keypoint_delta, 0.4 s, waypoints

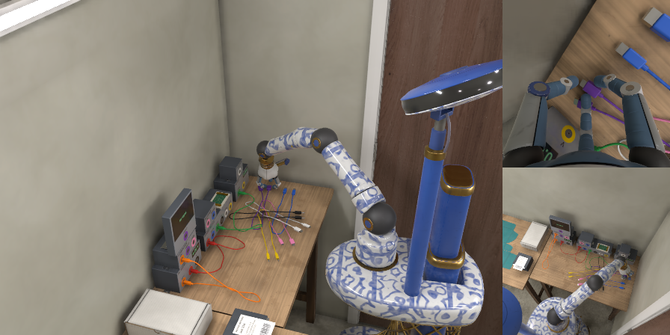R 26 1326 1933, 6 93 36, -16 37 -92, 28, tips 0 -22 147, 19 11 147, -19 11 146. Base. Camera 2189, -2 54 84, 100 4 0

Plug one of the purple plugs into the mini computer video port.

R505500497521499500506502496t500500500i499500499m499501500 B500500500
